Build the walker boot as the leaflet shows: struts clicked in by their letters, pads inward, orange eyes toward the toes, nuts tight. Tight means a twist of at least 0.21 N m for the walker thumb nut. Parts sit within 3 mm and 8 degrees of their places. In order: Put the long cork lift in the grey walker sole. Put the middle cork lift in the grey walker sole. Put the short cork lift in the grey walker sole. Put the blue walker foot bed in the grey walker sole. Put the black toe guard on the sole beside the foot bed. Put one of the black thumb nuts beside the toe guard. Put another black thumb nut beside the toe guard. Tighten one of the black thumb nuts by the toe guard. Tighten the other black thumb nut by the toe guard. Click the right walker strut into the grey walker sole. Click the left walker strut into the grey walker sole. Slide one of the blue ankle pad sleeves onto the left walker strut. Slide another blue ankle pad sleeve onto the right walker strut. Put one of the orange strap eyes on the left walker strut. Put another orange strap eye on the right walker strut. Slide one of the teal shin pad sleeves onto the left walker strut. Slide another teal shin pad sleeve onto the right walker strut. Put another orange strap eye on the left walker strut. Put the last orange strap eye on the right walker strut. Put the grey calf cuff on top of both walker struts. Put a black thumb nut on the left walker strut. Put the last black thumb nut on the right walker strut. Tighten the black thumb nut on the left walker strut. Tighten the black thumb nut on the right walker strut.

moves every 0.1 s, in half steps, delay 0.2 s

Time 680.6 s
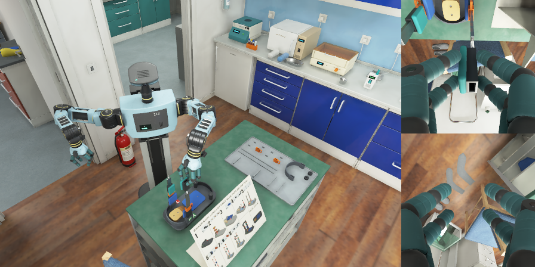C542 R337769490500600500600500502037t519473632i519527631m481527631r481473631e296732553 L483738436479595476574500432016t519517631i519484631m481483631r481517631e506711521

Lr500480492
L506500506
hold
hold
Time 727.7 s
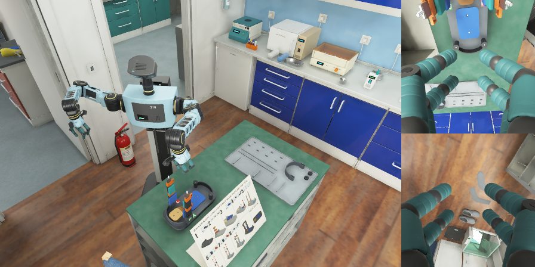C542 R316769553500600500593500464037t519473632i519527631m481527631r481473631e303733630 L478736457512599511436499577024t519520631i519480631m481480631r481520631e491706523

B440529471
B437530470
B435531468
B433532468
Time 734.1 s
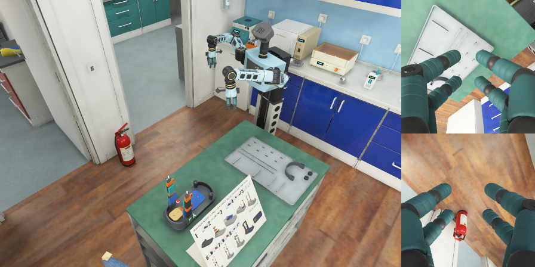C542 R518769770500600500525500403037t519473632i519527631m481527631r481473631e569733824 L549739573514599499510500599017t519517630i519484630m481484631r481516630e615703598

L611578447502468504500
L609578447500468504500
L609580447500468504500
L609578445500468504500
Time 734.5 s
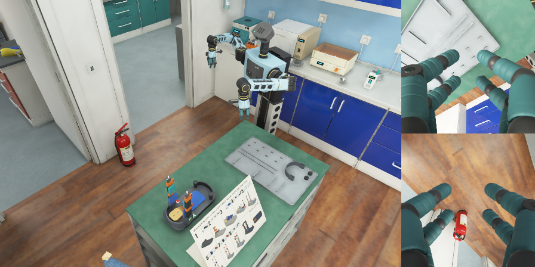C542 R518769770500600500525500403037t519473632i519527631m481527631r481473631e569733824 L565750566511599501494500600019t519518631i519482631m481483631r481518631e630709591

L609578445500468504500e589580486
L609578445498468504500e586584494
L609580445498468504500
L611578447498468504500
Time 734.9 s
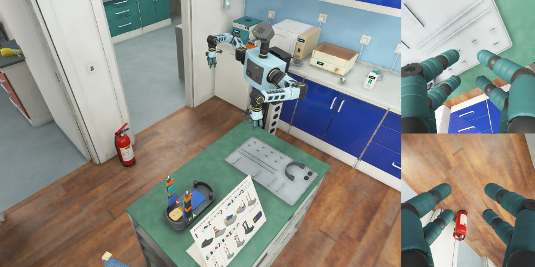C542 R518769770500600500525500403037t519473632i519527631m481527631r481473631e569733824 L584765555507600503474499597019t519518631i519482631m481483631r481518631e650723588

L611578447498468502500
L609578447496468502500
L609578445496468502500
L609578445496468502500
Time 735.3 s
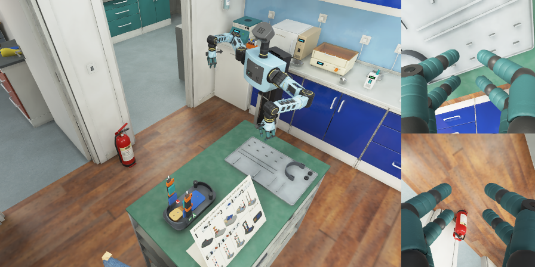C542 R518769770500600500525500403037t519473632i519527631m481527631r481473631e569732824 L602778546504600503457499590019t519518631i519482631m481483631r481518631e662735590

L609578445496468504500
L609580447496468502500
L604580449496468502500
L592584454496472502500
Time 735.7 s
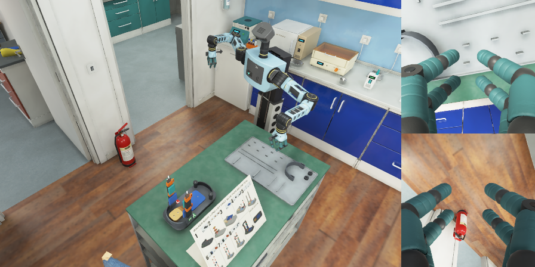C542 R518769769500600500525500403037t519473632i519527631m481527631r481473631e569732824 L620791537501600502441499581019t519518631i519482631m481483631r481518631e670743594

L576584463496478502500
L549572476496486502500
L527554487e502494500
L510530494e498488496
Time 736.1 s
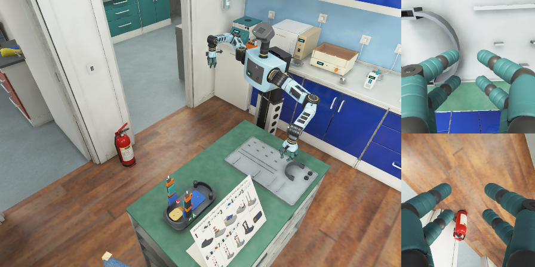C542 R519769769500600500525500403037t519473632i519527631m481527631r481473631e569732824 L634806530500600501429499571019t519518631i519482631m481483631r481518631e673745596

L504514498e498492498
hold
hold
hold
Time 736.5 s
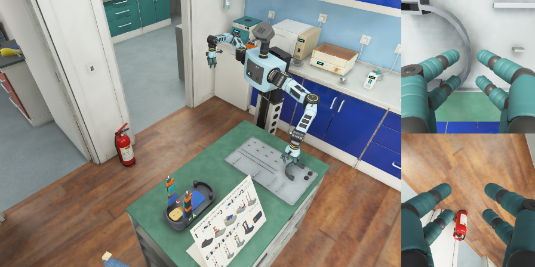C542 R518769770500600500525500403037t519473632i519527631m481527631r481473631e569733824 L637811529500600500428499569019t519518631i519482631m481483631r481518631e672744595

hold
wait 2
L498498504
hold
L498498504
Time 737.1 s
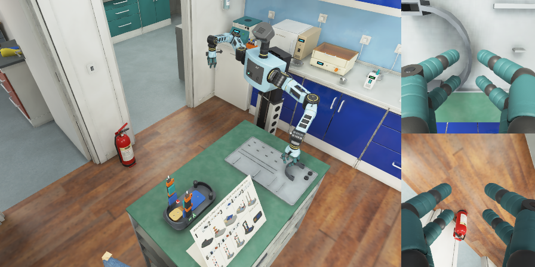C542 R518769769500600500525500403037t519473632i519527631m481527631r481473631e569733824 L636811529500600500428500569019t519518631i519482631m481483631r481518631e672744595

hold
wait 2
L502508502
L504518502
L504532502
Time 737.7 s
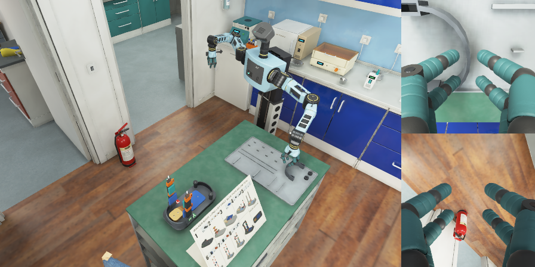C542 R518769769500600500525500403037t519473632i519527631m481527631r481473631e569733824 L636811529500600500428500569019t519518631i519482631m481483631r481518631e672744595

L502540500e490488492
L502540500
L502532502
L502520502
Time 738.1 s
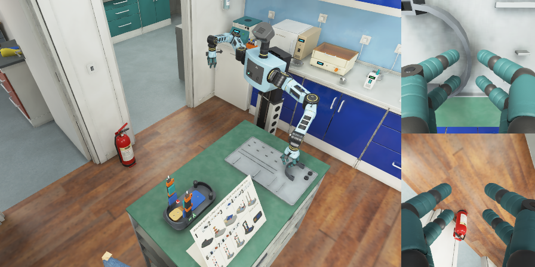C542 R519769770500600500525500403037t519473632i519527631m481527631r481473631e569733824 L636815529500600500428500569019t519518631i519482631m481483631r481518631e672743595

hold
hold
Lt500494500i500506500m500505500r500494500
hold
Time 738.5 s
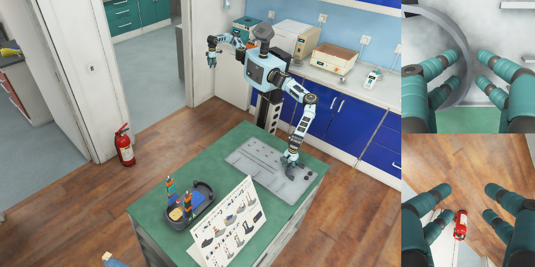C542 R518769769500600500525500403037t519473632i519527631m481527631r481473631e569733824 L637820529500600500428500569019t519518631i519482631m481483631r481518631e670742594

Lt500494500i500506500m500505500
Lt500494500i500506500m500506500r500494500
Lt500494500i500506500m500505500r500494500
Lt500494500i500506500m500506500r500494500
